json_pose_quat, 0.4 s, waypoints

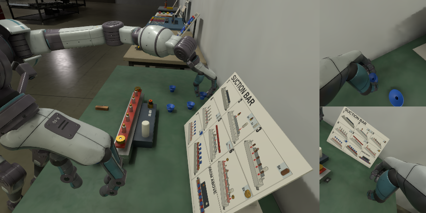R 892 -282 183, 0 0 -100, 96 27 0, 38, tips 21 29 153, 34 87 155, 9 87 154. L 1037 402 63, 1 1 -100, -90 -43 -1, 29, tips 22 -33 153, 33 -82 155, 9 -83 154. Base. Camera 1069 -444 497, -25 80 -54, 94 33 5
{"right": {"position": [0.892, -0.282, 0.183], "rotation": [0.002, 0.604, 0.797, 0.000], "gripper": 0.038, "thumb": [0.021, 0.029, 0.153], "index": [0.034, 0.087, 0.155], "middle": [0.009, 0.087, 0.154]}, "left": {"position": [1.037, 0.402, 0.063], "rotation": [0.006, -0.847, 0.532, 0.000], "gripper": 0.029, "thumb": [0.022, -0.033, 0.153], "index": [0.033, -0.082, 0.155], "middle": [0.009, -0.083, 0.154]}, "base": [0.000, 0.000, 0.000]}

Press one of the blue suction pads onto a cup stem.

{"right": {"index": [0.033, 0.087, 0.155]}, "left": {"position": [0.981, 0.318, 0.096], "rotation": [0.003, -0.846, 0.533, 0.002], "gripper": 0.014, "thumb": [0.023, -0.049, 0.149], "index": [0.032, -0.073, 0.153], "middle": [0.008, -0.076, 0.152]}}
